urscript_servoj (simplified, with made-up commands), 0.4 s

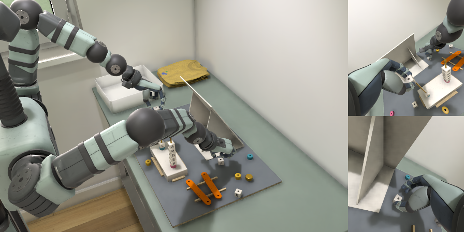R joints 117 11 38 84 33 8 10, 643 -92 813, 10 29 -95, 95 -32 0, 33, tips 13 17 105, 20 63 106, 5 62 105, -9 34 56. L joints 167 2 19 123 2 -5 22, 475 59 978, 0 -31 -95, -100 0 0, 15, tips 13 -25 104, 20 -52 105, 5 -52 105, -9 -36 47. Torso joints 613. Base. Camera 187 -862 1629, 29 76 -58, 91 -40 -7
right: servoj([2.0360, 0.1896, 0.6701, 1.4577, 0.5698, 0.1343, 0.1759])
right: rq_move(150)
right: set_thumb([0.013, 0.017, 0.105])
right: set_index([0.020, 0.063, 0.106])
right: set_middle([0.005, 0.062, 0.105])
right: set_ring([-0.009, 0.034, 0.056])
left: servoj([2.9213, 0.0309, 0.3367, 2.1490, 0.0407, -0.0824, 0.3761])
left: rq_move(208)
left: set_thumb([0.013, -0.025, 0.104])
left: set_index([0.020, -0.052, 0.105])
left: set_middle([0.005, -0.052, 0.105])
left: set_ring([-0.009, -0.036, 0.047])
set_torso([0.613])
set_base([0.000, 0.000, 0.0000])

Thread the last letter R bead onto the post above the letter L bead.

right: servoj([2.0366, 0.1891, 0.6710, 1.4593, 0.5709, 0.1360, 0.1776])
right: rq_move(149)
right: set_thumb([0.013, 0.016, 0.105])
right: set_ring([-0.009, 0.034, 0.055])
left: servoj([2.9061, 0.0221, 0.3449, 2.1375, 0.0372, -0.0775, 0.3734])
left: rq_move(252)
left: set_thumb([0.012, -0.028, 0.103])
left: set_index([0.019, -0.051, 0.104])
left: set_middle([0.005, -0.050, 0.104])
left: set_ring([-0.009, -0.035, 0.049])
set_base([0.000, 0.000, 0.0003])
